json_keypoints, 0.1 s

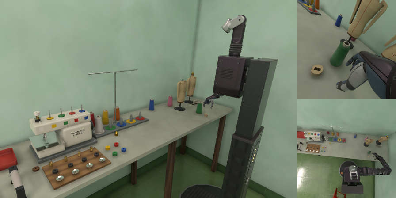R 334 -443 69, -3 21 -98, 98 17 1, 35, tips 13 7 105, 13 72 105, 6 37 62, -8 33 55, -17 33 50. Base. Camera -299 1136 625, 62 -72 -30, -75 -66 5
{"arm": {"points": [337.1, -468.5, 186.4, 307.1, -447.9, 68.8, 361.0, -438.4, 69.4], "thumb": [12.6, 7.1, 104.7], "index": [12.8, 71.8, 105.3], "middle": [5.5, 37.0, 62.1], "ring": [-7.9, 33.4, 54.9], "little": [-17.5, 32.8, 49.7]}, "base": [0.0, 0.0, 0.000]}

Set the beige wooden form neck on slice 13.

{"arm": {"points": [320.0, -444.9, 180.0, 291.2, -426.7, 61.7, 344.3, -414.4, 63.2], "thumb": [12.7, 6.8, 104.1], "index": [12.8, 72.2, 105.4], "middle": [5.5, 37.1, 62.1], "ring": [-8.0, 33.5, 54.7], "little": [-17.2, 32.8, 49.7]}, "base": [-0.1, 0.1, 0.000]}
